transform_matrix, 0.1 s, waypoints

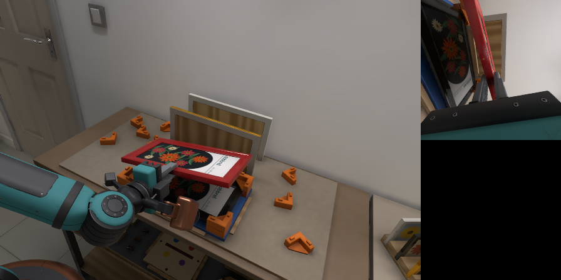R 439 -366 171, 98 -4 -19, 20 17 97, 14. Camera -10 -648 645, 76 31 -57, 42 -90 8
matrix: 0.002 0.197 0.980 0.439 0.985 0.167 -0.035 -0.366 -0.171 0.966 -0.194 0.171; gripper: 0.014

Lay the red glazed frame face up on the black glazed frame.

matrix: 0.037 0.144 0.989 0.442 0.999 0.000 -0.037 -0.362 -0.006 0.990 -0.144 0.128; gripper: 0.000
